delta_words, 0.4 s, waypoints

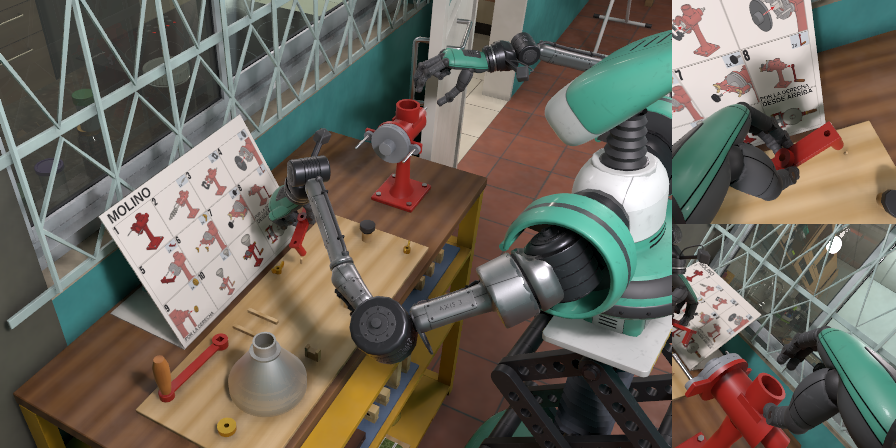R 212 740 1416, -60 80 -3, -80 -60 -5, 50, tips 15 15 124, 24 79 125, 6 80 125, -10 40 66, -21 39 59. L -67 905 1171, 36 90 27, 88 -23 -41, 17, tips 15 -30 124, 22 -63 126, 5 -63 125, -10 -42 56, -22 -42 51. Base. Camera 1024, 0 62 79, 100 0 0

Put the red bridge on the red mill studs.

R right 1 open 1t500500500i500500500m500500500r500500500l500500500 L right 20 up 24 near 3 tipaway 5 ccw 6 tipright 17 close 15t504461481i498522491m500520490r500500500l501500500 B500500500
